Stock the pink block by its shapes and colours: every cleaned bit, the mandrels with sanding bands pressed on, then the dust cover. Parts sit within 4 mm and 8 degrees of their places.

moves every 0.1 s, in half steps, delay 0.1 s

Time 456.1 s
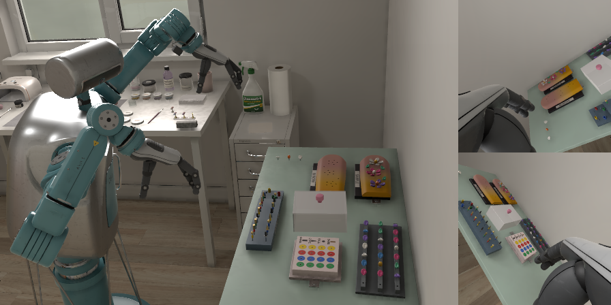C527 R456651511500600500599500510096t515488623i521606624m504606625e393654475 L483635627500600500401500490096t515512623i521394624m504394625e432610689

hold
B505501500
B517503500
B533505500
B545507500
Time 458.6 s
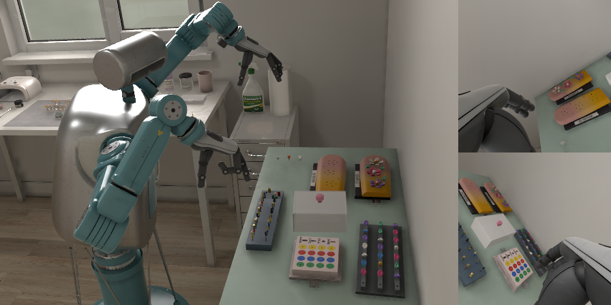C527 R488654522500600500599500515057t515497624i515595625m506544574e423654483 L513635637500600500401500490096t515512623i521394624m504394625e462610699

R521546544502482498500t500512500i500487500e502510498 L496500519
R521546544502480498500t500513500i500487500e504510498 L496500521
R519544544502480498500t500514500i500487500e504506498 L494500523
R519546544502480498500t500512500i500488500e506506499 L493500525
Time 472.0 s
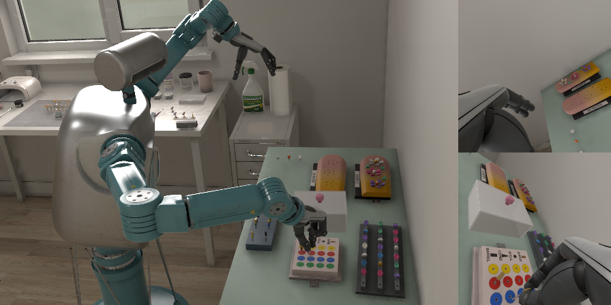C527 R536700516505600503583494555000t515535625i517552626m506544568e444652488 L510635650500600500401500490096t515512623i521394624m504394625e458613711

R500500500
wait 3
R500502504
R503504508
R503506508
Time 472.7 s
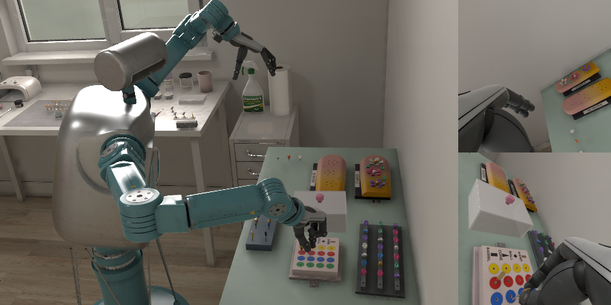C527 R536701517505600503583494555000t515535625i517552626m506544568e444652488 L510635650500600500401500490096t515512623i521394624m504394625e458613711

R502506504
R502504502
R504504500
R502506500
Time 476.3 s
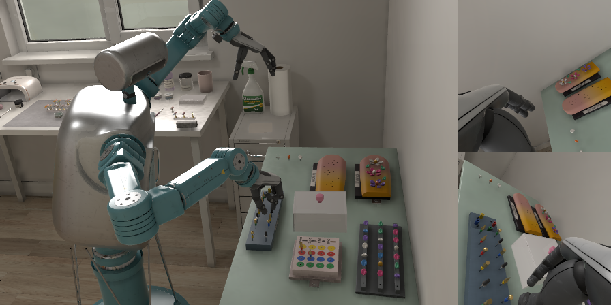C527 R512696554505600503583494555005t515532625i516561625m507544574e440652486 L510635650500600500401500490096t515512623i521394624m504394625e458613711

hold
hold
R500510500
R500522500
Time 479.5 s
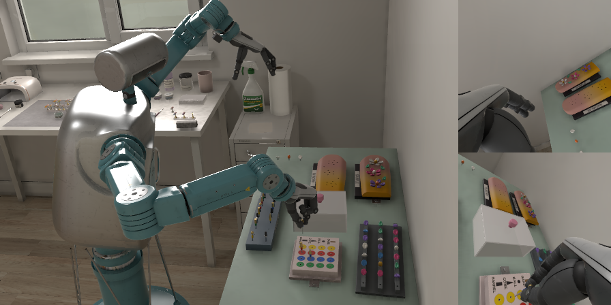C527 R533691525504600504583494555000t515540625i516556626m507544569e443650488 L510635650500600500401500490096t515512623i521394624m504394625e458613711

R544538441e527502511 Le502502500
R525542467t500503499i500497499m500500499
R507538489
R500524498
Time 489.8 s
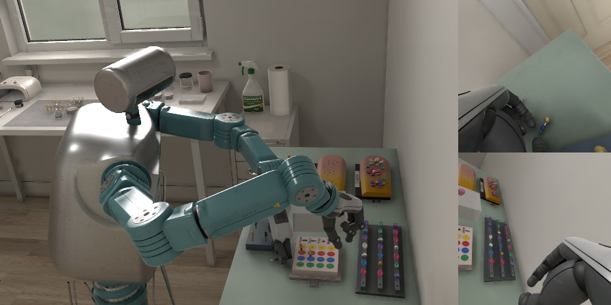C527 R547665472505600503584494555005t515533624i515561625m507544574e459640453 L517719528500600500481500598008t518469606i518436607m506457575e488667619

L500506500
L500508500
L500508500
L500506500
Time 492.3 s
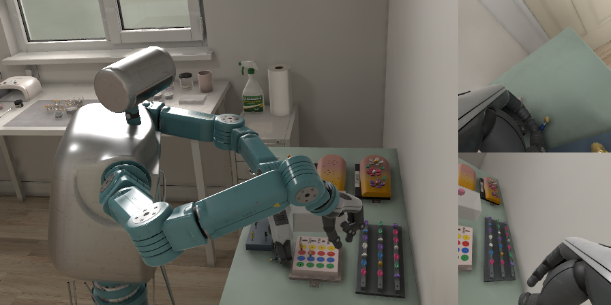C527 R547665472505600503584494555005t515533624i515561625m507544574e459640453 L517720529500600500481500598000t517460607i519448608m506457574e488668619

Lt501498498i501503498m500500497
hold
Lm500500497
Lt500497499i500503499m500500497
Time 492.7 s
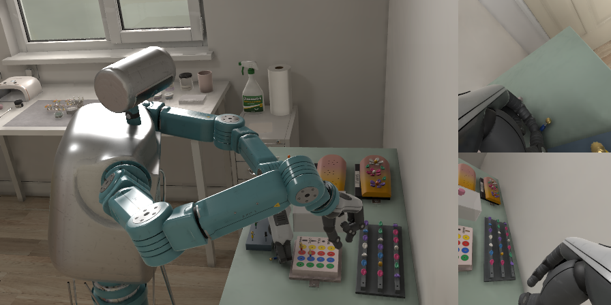C527 R547665472505600503584494555005t515533624i515561625m507544574e459640453 L517720529500600500481500598000t518461606i520448607m506457572e488668619

L500498500m500500497
L500496500m500500497
L500490500
L500484500m500500497
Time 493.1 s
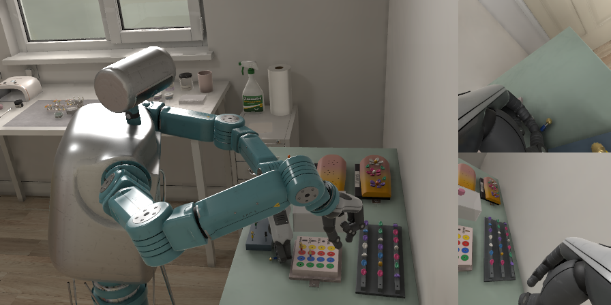C527 R547665472505600503584494555005t515533624i515561625m507544574e459640453 L517719529500600500481500598000t518461606i519448607m506457568e488668619

L500480500
L500478500
L500482500m500499498
L500490500
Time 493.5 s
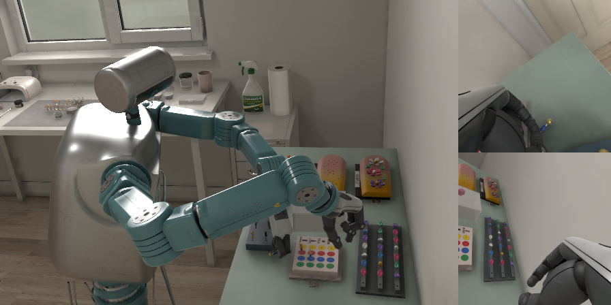C527 R547665472505600503584494555005t515533624i515561625m507544574e459640453 L517715529500600500481500598000t518461606i519448607m506456565e488666619

hold
hold
L500494500
L500488500
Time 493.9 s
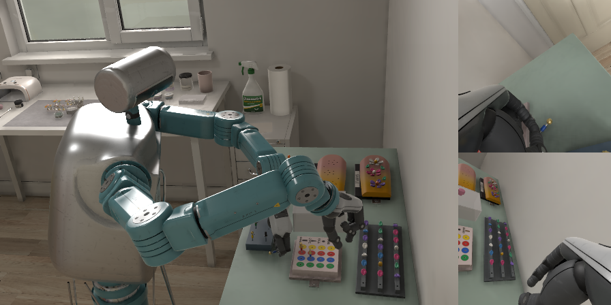C527 R547665472505600503584494555005t515533624i515561625m507544574e459640453 L517714529500600500481500598000t518461606i519448607m506456564e488665619

L500482500
L500478500
L500476500
L500478500
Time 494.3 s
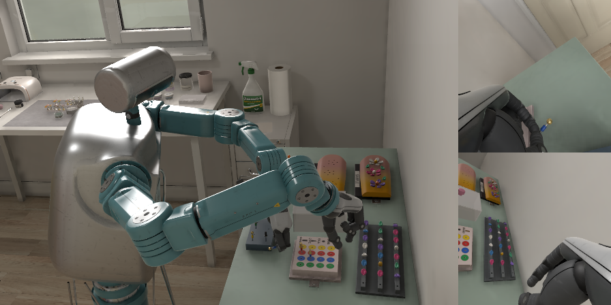C527 R547665472505600503584494555005t515533624i515561625m507544574e459640453 L517710529500600500481500598000t518461606i519448607m506456564e488664619

L500478500
L500476498
L500476498
L500476500500500502500
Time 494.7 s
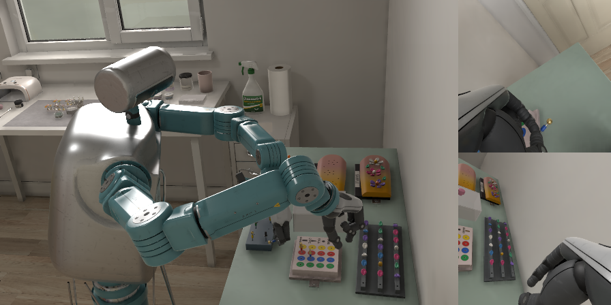C527 R547665472505600503584494555005t515533624i515561625m507544574e459640453 L517705528500600500481500598000t518461606i519448607m506456564e488660619

L500476502499494506500e500482502
L500476502497488512500e500476504
L502478502496482519500e500476504
L504478504494478521500e503484508
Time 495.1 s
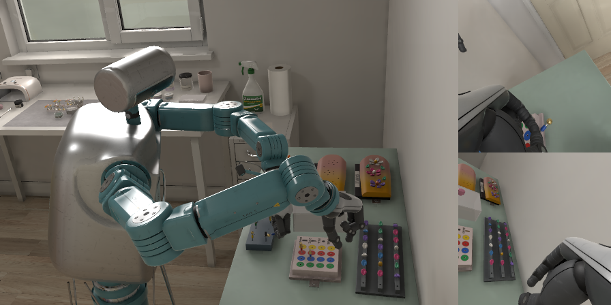C527 R547665472505600503584494555005t515533624i515561625m507544574e458640453 L517700529492600498474500596000t518461606i519448607m506456564e489656619

L505478506492478523500e503494512
L503478508490478523500
L505478510490476523500
L505480510490476521500e505492524
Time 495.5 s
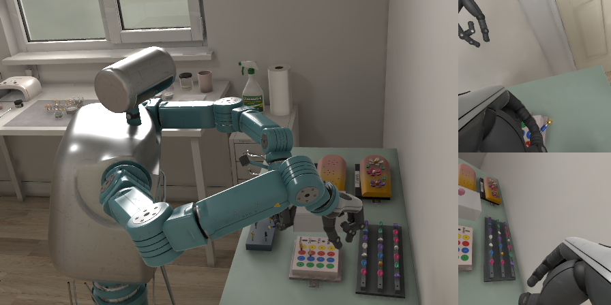C527 R547665472505600503584494555005t515533624i515561625m507544574e459640453 L517695530478597490459500591000t518461606i519448607m506456564e489655622

L505482512488476521500e505486530
L506482515488478521500e505492532
L508484517486478520500e506502536
L510486517486476520500
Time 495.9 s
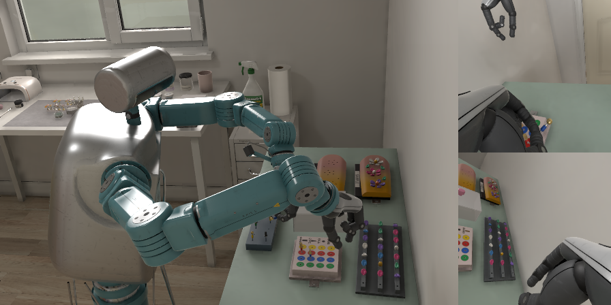C527 R547665472505600503584494555005t515533624i515561625m507544574e458640453 L518691532466591477444500583000t518461606i519448607m506456564e490653628

L508488519484476520500
L508490519484478518500
L510492521484478518500
L510492521484478518500
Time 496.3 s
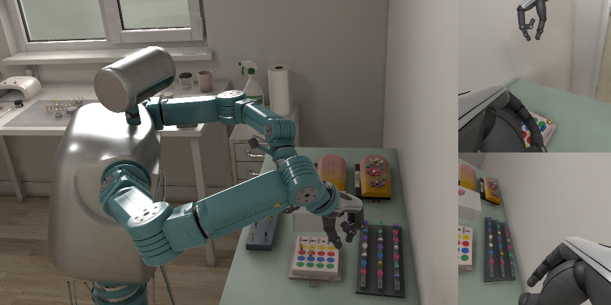C527 R547665472505600503584494555005t515533624i515561625m507544574e458640453 L519688535459582461431500572000t518461606i519448607m506456564e491655636

L508492521482476516500
L508494521481476514500
L508494521479478514500
L510494521479478514500
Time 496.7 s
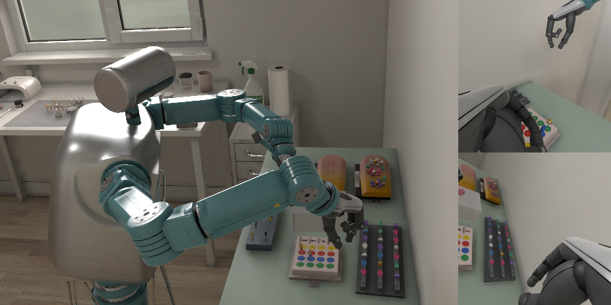C527 R547665472505600503584494555005t515533624i515561625m507544574e458640453 L521686539459571443419500559000t518461606i519448607m506456564e491658646

L510494521479476514500
L508494521479476512500
L508494521479478510500
L508494521479478510500
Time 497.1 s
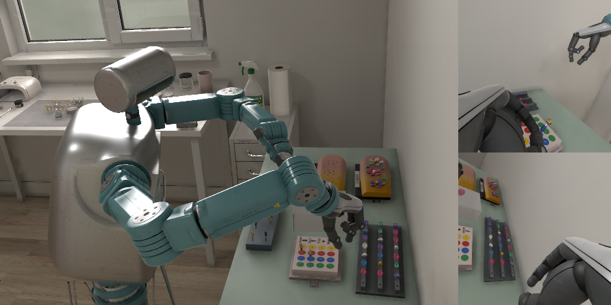C527 R547665472505600503584494555005t515533624i515561625m507544574e458640453 L524684543464557426410500544000t518461606i519448607m506456564e490660655

L508494521477476511500e490520535
L508494519477476509500
L508494519477478507500
L508492519477478507500
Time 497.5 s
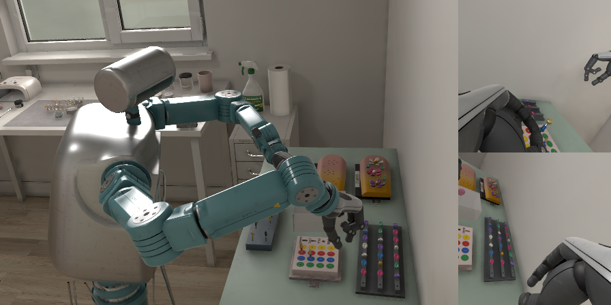C527 R547665472505600503584494555005t515533624i515561625m507544574e458640453 L526682547475541413404500528000t518461606i519448608m506456564e488665663

L508492519477476507500
L510492521476476505500
L510494521474476503500
L508494519474476501500
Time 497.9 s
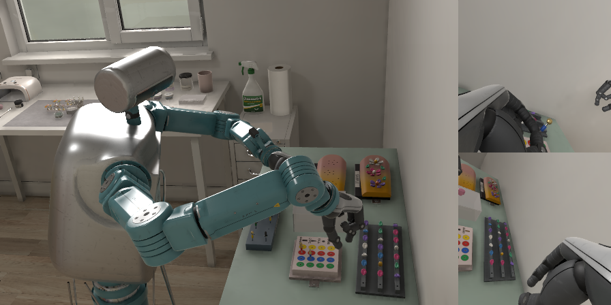C527 R547665472505600503584494555005t515533624i515561625m507544574e458640453 L528680551489524404401500511000t518461606i519448608m506456564e482683665

L508494519476476501500
L508494519476476499500
L508494517476476499500
L508494517475476497500e454568465
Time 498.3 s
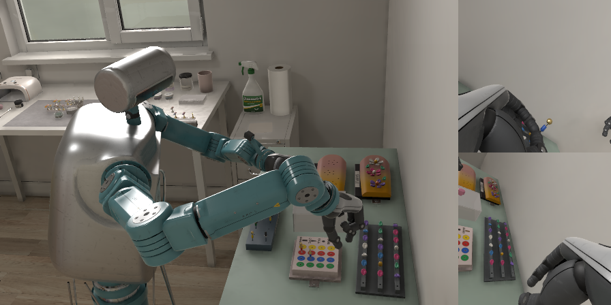C527 R547665472505600503584494555005t515533624i515561625m507544574e459640453 L531677556509504400400500491000t518461606i519448608m506456564e471705660

L510494519475478497500e456558464
L508492517477480496500e456552461
L505496512486486498500e471532471
Le489512487
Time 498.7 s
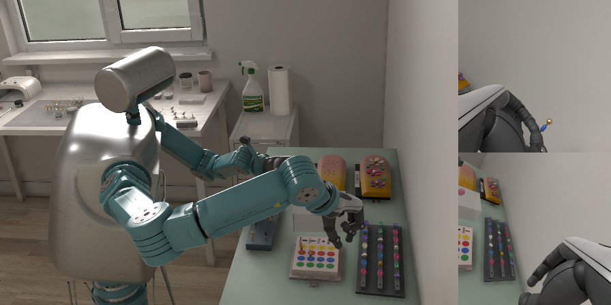C527 R547665472505600503584494555005t515533624i515561625m507544574e459640453 L533676559522490403402500478000t518461606i519448608m506456564e464714654

hold
hold
L503496508
L508494515
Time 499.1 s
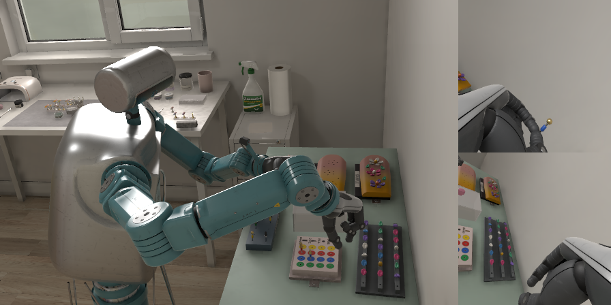C527 R547665472505600503584494555005t515533624i515561625m507544574e459640453 L533676560523489403403500477000t518461606i519448608m506456564e462716653

L507494513i501504498
hold
L500498502
hold
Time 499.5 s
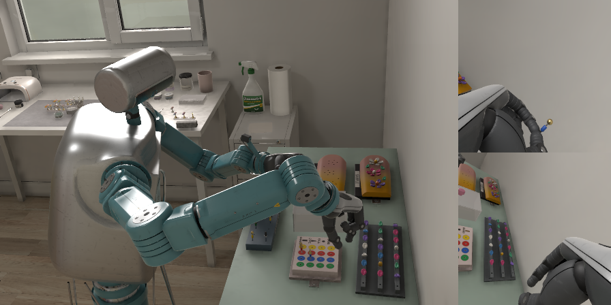C527 R547665472505600503584494555005t515533624i515561625m507544574e458640453 L534675562523489403403500477000t518461606i520449608m506456564e463715655

hold
hold
R499498508
R496498521
R494496539
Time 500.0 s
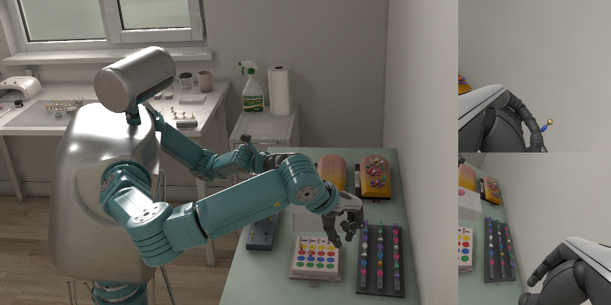C527 R547665473505600503584494555005t515533624i515561625m507544574e458640453 L534675562523489403403500477000t518461606i520449608m506456564e463715655

R492494553
R490494561
R489494564
R489492564
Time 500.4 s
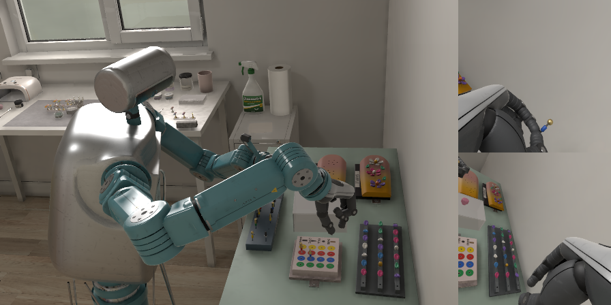C527 R545663484505600503584494555005t515533624i515561625m507544574e458639453 L534675562523489403403500477000t518461606i520449608m506456564e463715655

R491492563
R491494563
R490494561
R490492561
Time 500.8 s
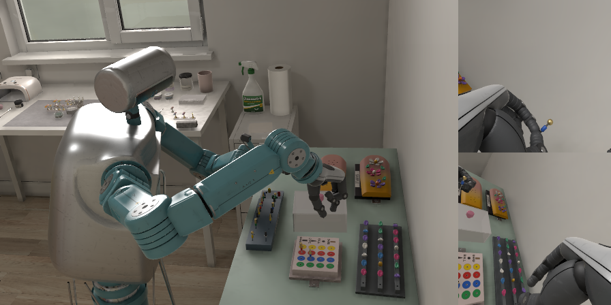C527 R543662498505600503584494555005t515533624i515561625m507544574e459637454 L534675562523489403403500477000t518461606i520449608m506456564e463715655

R489494564
R489494564e515488512
R490492561
R490494561
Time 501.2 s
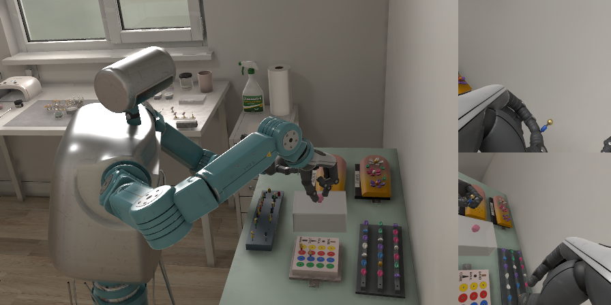C527 R540660511505600503584494555005t515533624i515561625m507544574e461633457 L534675562523489403403500477000t518461606i520449608m506456564e463715655

R490494561
R491494563
R491492563
R488492562
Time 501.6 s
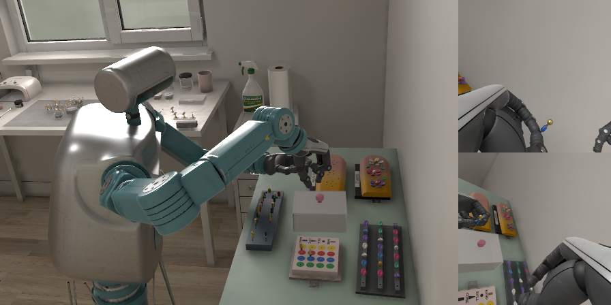C527 R538659526505600503584495555005t515533624i515561625m507544574e466627462 L534675562523489403403500477000t518461606i520449608m506456564e463715655

R488492562
R490494561
R492494561e521478530
R493494549e519486524
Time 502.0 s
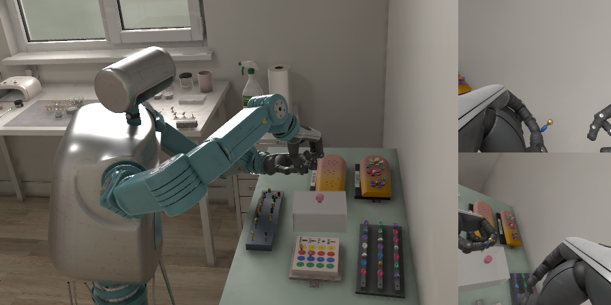C527 R536657538505600503584494555005t515533624i515561625m507544574e468623467 L534674562523489403403500477000t518461606i520449608m506456564e463715655

R494498535
R496498519
R499498508
hold
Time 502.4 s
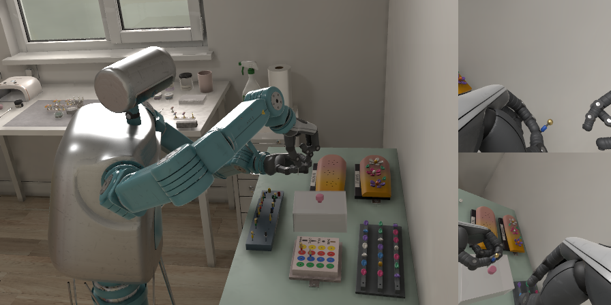C527 R535657545505600503584494555005t515533624i515561625m507544574e471620471 L534675562523489403403500477000t518461606i520449608m506456564e463715655

R500500500
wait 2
R501502508
R500504520
R500506538
R498508553
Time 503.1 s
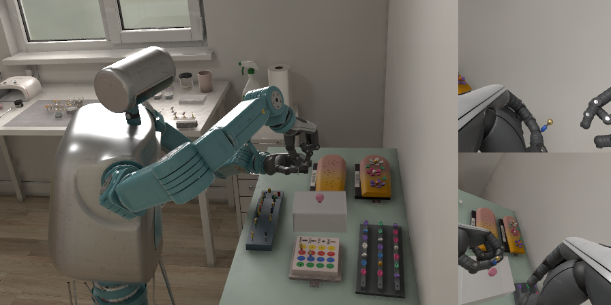C527 R535657547505600503584494555005t515533624i515561625m507544574e472619472 L534675562523489403403500477000t518461606i520449608m506456564e463715655

R498510561
R498510559
R499508546
R500506534
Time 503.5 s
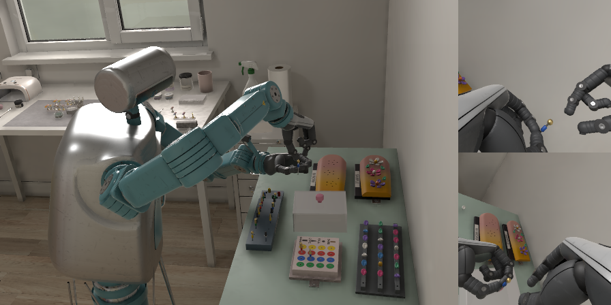C527 R535659559505600503584495555005t515533624i515561625m507544574e476615480 L534675562523489403403500477000t518461606i520449608m506456564e463715655

R500504518
R499500508
hold
hold
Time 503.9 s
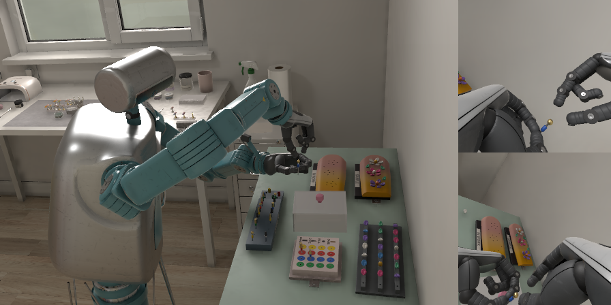C527 R535660564505600503584494555005t515533624i515561625m507544574e478614484 L534675562523489403403500477000t518461606i520449608m506456564e463715655

hold
R500508500
R500516500
R500528500
R500536500e510516495
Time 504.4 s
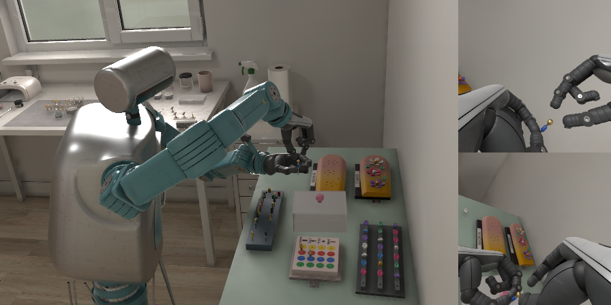C527 R535663564505600503584494555005t515533624i515561625m507544574e478614484 L534675562523489403403500477000t518461606i520449608m506456564e463715655

R500534500
R500524502t500502500i500498500
R500512502t500504500i501496500
hold
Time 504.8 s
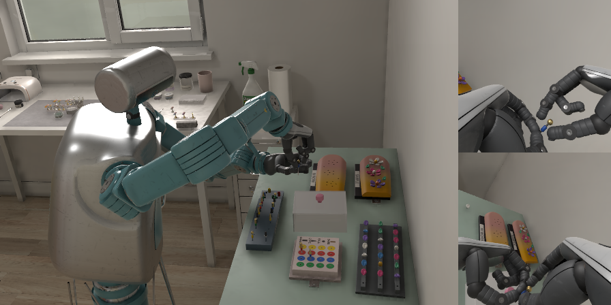C527 R535668564505600503584494555002t515534624i516559625m507544574e480617483 L534674562523489403403500477000t518461606i520449608m506456564e463715655

R500502500t500504500i501496500
Rt500498500i500496500
Rt500498500i500496500 L500500500
Ri500496500
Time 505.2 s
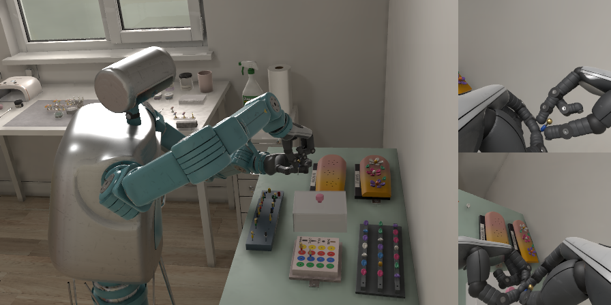C527 R535668564505600503584494555000t515535624i516555625m507544574e480617483 L534675562523489403403500477000t518461606i520449608m506456564e463715655

Rt500502500i500499500
Rt500505499i500497499m500500498
Rm500500497
hold
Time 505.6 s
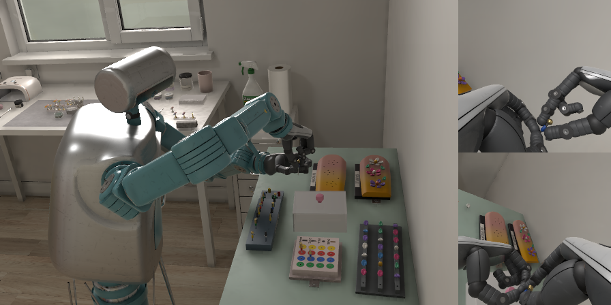C527 R535669564505600503584494555000t515536624i516553625m507544572e480617483 L534675562523489403403500477000t518461606i520449608m506456564e463715655

Rm500500497
Rm500500497
hold
Lt500498499
Lt500499500i500501499
Lt500501500i500499500
